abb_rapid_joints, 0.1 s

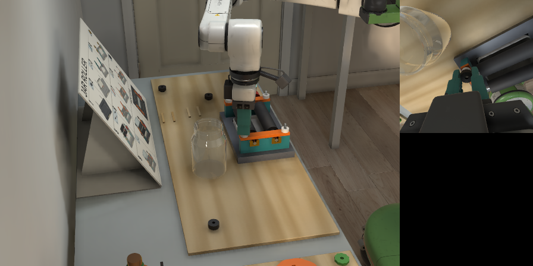R joints 31 93 -93 110 -89 86 -88, 704 168 97, 0 0 -100, -22 -98 0, 21. Torso joints 327. Base. Camera 884 1283 796, -6 -84 -54, -100 8 -3
MoveAbsJ [31.1,92.6,-93.2,110.0,-88.7,86.1,-88.4], vmax, fine, tool0;
g_MoveTo 20.6;
Set_torso [327.0];
Set_base [0.0,0.0,0.0];

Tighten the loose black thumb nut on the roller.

MoveAbsJ [31.0,93.0,-93.6,110.2,-88.4,85.6,-59.8], vmax, fine, tool0;
g_MoveTo 12.7;
Set_base [0.2,0.2,0.0];
